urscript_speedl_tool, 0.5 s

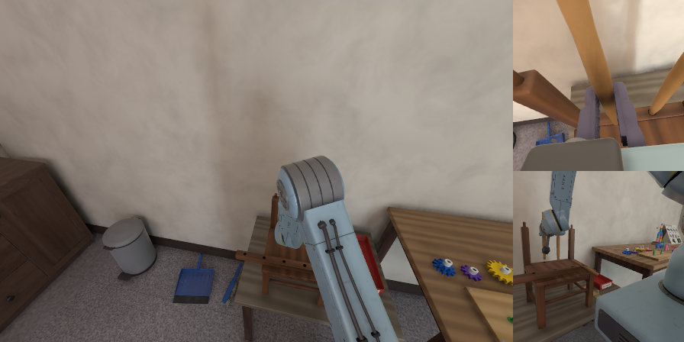R 143 592 593, 19 35 92, 98 0 -21, 15. Camera 1488, 0 57 82, 100 0 0

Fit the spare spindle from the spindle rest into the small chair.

speedl(in_tool([-0.045, -0.001, 0.042, 0.00, 0.00, 0.00]), a=5)
rq_move(254)
